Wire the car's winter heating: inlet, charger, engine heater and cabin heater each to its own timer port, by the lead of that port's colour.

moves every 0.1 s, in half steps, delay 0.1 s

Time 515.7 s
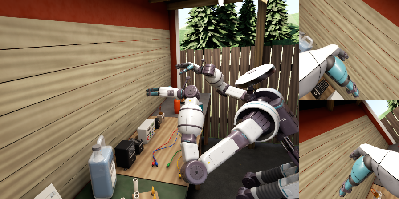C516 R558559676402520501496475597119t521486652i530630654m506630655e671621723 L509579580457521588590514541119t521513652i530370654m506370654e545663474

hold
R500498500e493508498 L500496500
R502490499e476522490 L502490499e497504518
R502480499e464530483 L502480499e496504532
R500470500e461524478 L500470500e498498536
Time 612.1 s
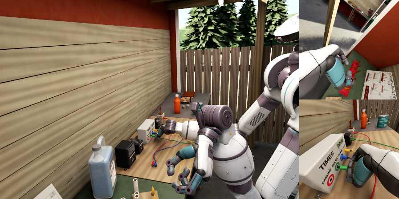C516 R500686624440577521535502594000t524544633i528566636m509554583e634656556 L508596376416554497475465590010t524463633i526420635m509446592e595661409

R497504505
R497506505
R497506505
R499506504
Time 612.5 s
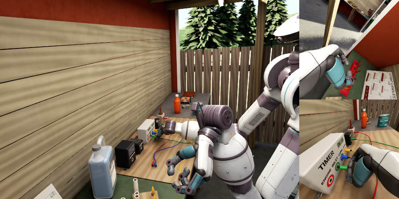C516 R499687625439577521535502594000t524544633i528566636m509554583e634656556 L509595376416554497475465590010t524463633i526420635m509446592e595661409

R499504504499504496500e491490513
R499502502495506491500e483484519
R497498503495508489500m500500501e477480521
R498504501494508487500
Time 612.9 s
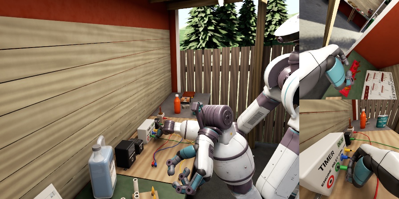C516 R499688625443579522537502593000t524544633i528566636m509554583e632654558 L509595376416554497475465590010t524463633i526420635m509446592e595661409

R498502501497506488500e474482509
R498500499494506487500t500505498i500496498m500500499
R496492499494508487500e469478509
R492484494494508487500e464476512
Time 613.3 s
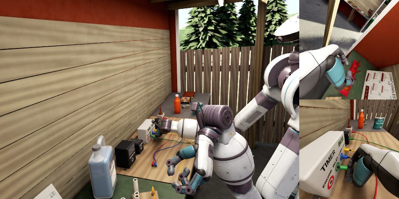C516 R499688625451584522542501591000t524544633i528565635m509554583e627651560 L509595376416554497475465590010t524463633i526420635m509446592e595661409

R492482492494508487500t501505498m500501499e467474515
R492480492494508487500i501495498m500501498e468472513
R495486495t502506498m500501497
R495494497i501494497
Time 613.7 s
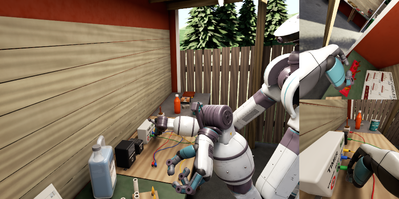C516 R499685624459589522547500588000t523545633i528566636m509555581e621646563 L509595377416554497475465590010t524463633i526420635m509446592e595661409

Rt501507497i501493496m500500498
hold
hold
R494498500t502511495i502490494m500500501
R492498500t503516491i503485490
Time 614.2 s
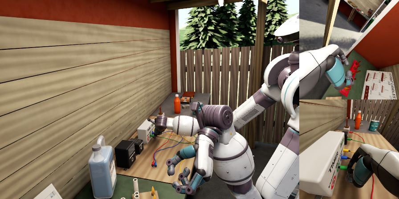C516 R499685624460589521548500588000t523545634i528566636m509556579e620645563 L509595376416554497475465590010t524463633i526420635m509446592e595661409

R485498504t504518490i504483489
R481500505t503518490m500500499
R475498507
R473498507
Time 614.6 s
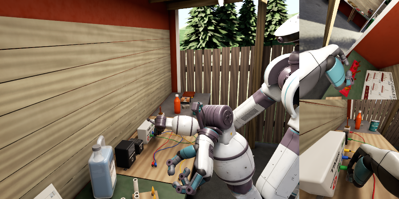C516 R498685624460589521548500588000t523545634i528565635m509556579e619644563 L509595376416554497475465590010t524463633i526420635m509446592e595661409

R477498506
hold
R487498504
R490498503
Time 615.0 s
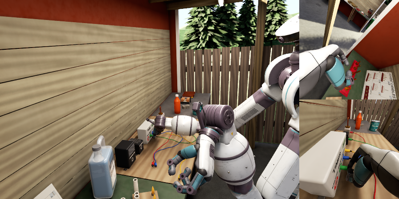C516 R497685625460589521548500588000t523546634i528565635m509556579e617643563 L509595376416554497475465590010t524463633i526420635m509446592e595661409

R492498500
hold
R490498501
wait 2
R494498500t504514492i503487493
